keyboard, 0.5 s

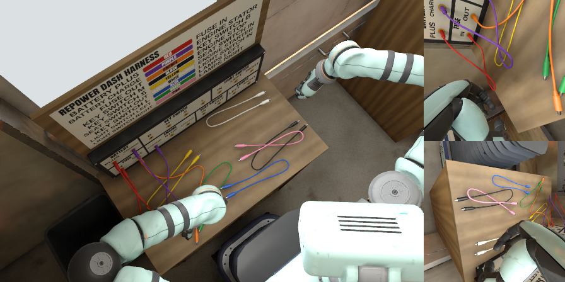R 273 911 479, -10 78 62, -54 47 -69, 10, tips 14 23 90, 14 56 91, 6 36 62. L -97 970 37, -5 77 -64, 85 -30 -43, 10, tips 15 -23 90, 15 -56 91, 5 -36 62. Base. Camera 1075, 0 95 31, 100 0 0

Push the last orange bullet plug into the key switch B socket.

R> d18 r1 w9 i1 L> d40 f46 s2 i3 q24 j14
